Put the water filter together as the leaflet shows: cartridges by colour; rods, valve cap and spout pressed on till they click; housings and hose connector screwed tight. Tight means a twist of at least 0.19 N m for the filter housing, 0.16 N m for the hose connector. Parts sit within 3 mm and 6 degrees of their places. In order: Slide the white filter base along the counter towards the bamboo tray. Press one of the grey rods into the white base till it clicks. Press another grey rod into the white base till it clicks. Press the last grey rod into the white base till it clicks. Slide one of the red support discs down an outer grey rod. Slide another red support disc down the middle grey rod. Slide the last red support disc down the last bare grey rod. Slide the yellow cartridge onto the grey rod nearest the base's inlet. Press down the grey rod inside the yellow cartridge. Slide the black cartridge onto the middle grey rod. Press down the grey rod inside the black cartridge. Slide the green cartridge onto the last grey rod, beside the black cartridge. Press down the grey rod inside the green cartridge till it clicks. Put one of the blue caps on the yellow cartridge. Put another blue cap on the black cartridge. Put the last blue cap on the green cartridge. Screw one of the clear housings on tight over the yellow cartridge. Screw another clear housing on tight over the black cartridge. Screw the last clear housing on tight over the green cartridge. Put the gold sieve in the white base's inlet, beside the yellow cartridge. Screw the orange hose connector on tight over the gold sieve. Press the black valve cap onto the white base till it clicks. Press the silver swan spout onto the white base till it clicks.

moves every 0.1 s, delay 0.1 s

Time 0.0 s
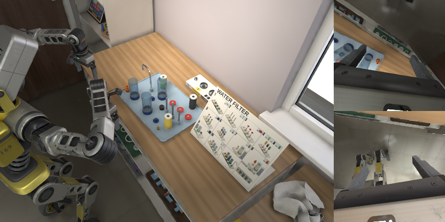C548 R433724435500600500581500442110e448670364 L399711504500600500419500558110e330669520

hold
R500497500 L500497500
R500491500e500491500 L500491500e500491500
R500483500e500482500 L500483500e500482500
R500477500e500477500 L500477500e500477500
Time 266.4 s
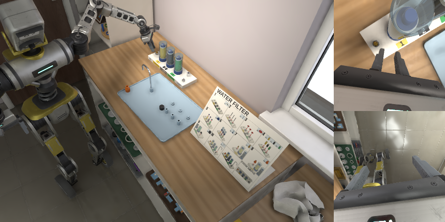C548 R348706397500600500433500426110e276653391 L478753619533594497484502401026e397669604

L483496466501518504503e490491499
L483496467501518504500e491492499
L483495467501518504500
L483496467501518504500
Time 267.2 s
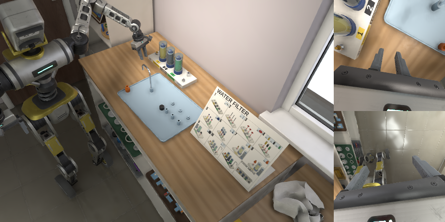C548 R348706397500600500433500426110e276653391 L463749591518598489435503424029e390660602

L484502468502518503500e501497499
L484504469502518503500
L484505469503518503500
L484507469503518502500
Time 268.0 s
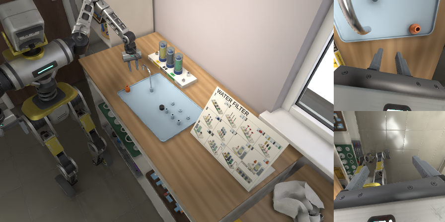C548 R348706397500600500433500426110e276653391 L448754564504600492405502470032e397656600

L485513470504517501500
L485513472503517501500
L486512475503516501500
L490509480503512501500
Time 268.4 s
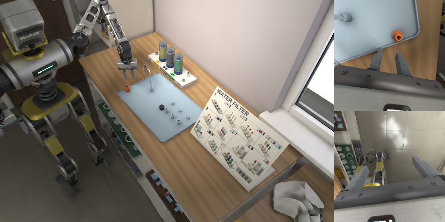C548 R348706397500600500433500426110e276653391 L442759551501600497400501496032e408660599

L493505487502508501500
L497502493
L499501498500501500500
hold
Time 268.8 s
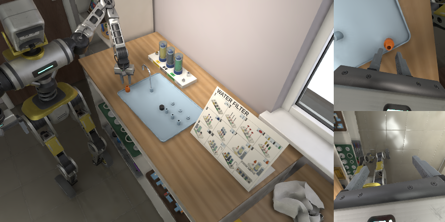C548 R348706397500600500433500426110e276653391 L439762545500600500400500509032e416663598

hold
L501508500
L501516499
L501518499
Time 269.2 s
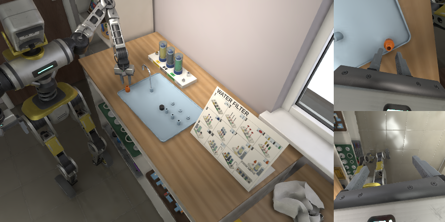C548 R348706397500600500433500426110e276653391 L439763545500600500400500510032e417664598

L501514499
L501509500
L500505500
L500502500
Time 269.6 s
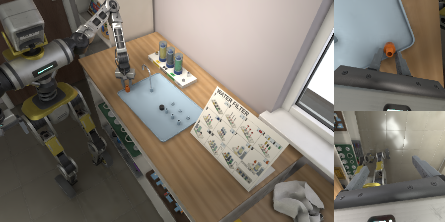C548 R348706397500600500433500426110e276653391 L439769545500600500400500509032e422667596

hold
L500500500500500500475
hold
hold
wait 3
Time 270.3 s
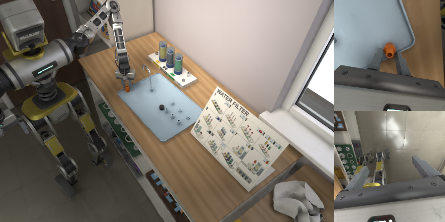C548 R348706397500600500433500426110e276653391 L439770545500600500400500509032e422668596

hold
hold
hold
hold
L500496500
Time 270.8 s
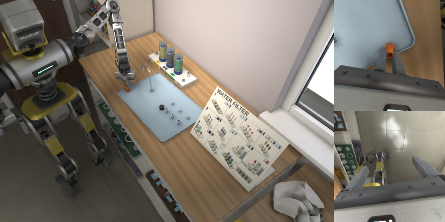C548 R348706397500600500433500426110e276653391 L439770545500600500400500509015e422668596

L500490501
L502481506500498500500
L504476513500494500500e472484509
L506481526500488500500e467484508
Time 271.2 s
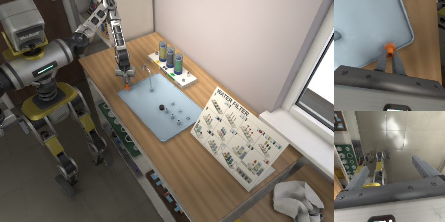C548 R348706397500600500433500426110e276653391 L440764546500600500400500507015e418665597

L509490538500484500500
L511495543500482500500
L511496544500481500500
L510495544500481500500e479493501
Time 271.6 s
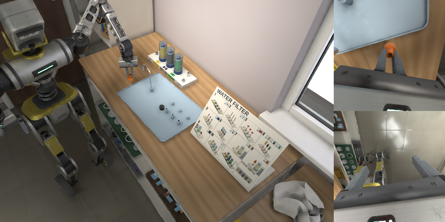C548 R348706397500600500433500426110e276653391 L444760562500600500402500483015e405658599

L510495543501482500500e481497502
L511495543501482500500
L511495543500481500500
L512495543500481500500
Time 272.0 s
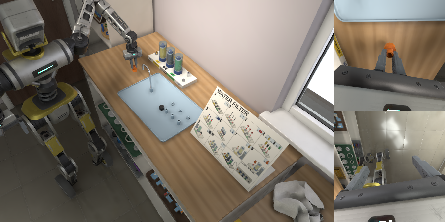C548 R348706397500600500433500426110e276653391 L448757581500600500410500456015e397656600

L514495542501482500500
L517495540501482500500e502508503
L519495538500482500500
L521495538500481500500
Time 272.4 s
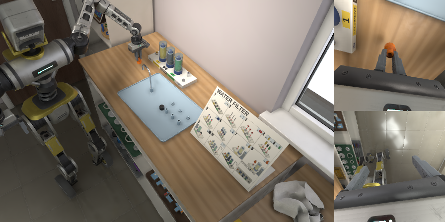C548 R348706397500600500433500426110e276653391 L455755599500600500426500433015e396658601

L523496537501481500500
L526495535501482499500
L528495533501482499500
L530495533501482500500
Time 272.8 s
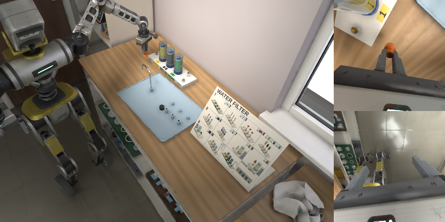C548 R348706397500600500433500426110e276653391 L465753615500600500448500415015e403662601

L531495533500482500500e530521496
L529496531500482500500
L526498528501484500500
L518503519501489499500
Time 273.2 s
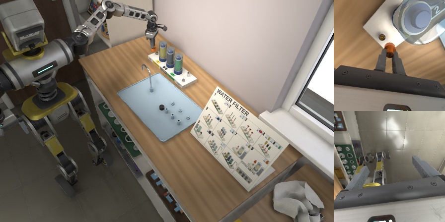C548 R348706397500600500433500426110e276653391 L478751628499600499472499404015e416670599

L509508510501495499500
L502506504
L500502501
hold
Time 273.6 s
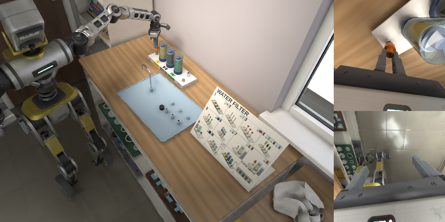C548 R348706397500600500433500426110e276653391 L482753632500600500479500402015e424675596

L500500501
hold
hold
L500505499
L500510499
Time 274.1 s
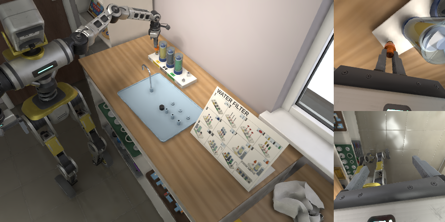C548 R348706397500600500433500426110e276653391 L482753632500600500479500402015e424675596

L501511500
L501510500
L500509500
L499508500500499500500
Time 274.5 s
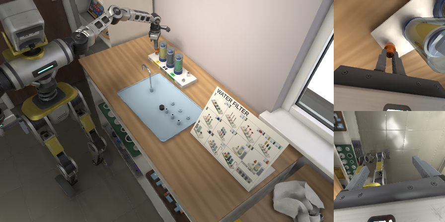C548 R348706397500600500433500426110e276653391 L482758632500600500479500402015e425677596

L500508500
L501507500
L500504500
hold
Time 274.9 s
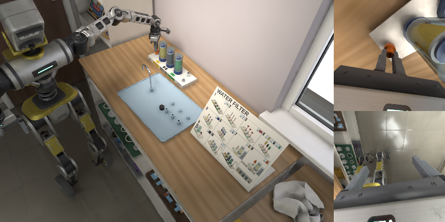C548 R348706397500600500433500426110e276653391 L482761632500600500480500402015e427679595

hold
L500501500
L500501500500504500500
L500501501500521500500
L500501501500540500500
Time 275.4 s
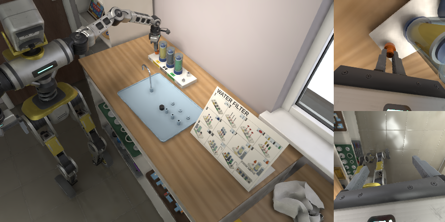C548 R348706397500600500433500426110e276653391 L482761632500600500478500402015e427679595

L501501501500550500500
L501501501500552501500
L501501501500552501500
Re501500500 L501501500500552500500e499507501
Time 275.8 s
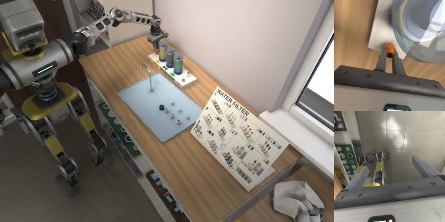C548 R348706397500600500433500426110e276653391 L482761633500600500422500437015e427680595

L501501500500551500500
L501501500500548500510
L500501499500532500509
L500501499500510501500
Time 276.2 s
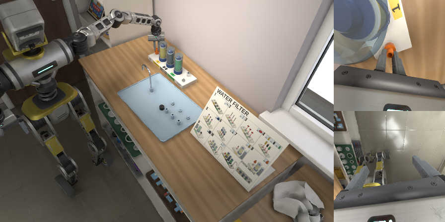C548 R348706397500600500433500426110e276653391 L483761633500600500400500508015e427682595

L499500500500481500500
L499500500500458500500
L498500501500448500500
L499500500500447500500
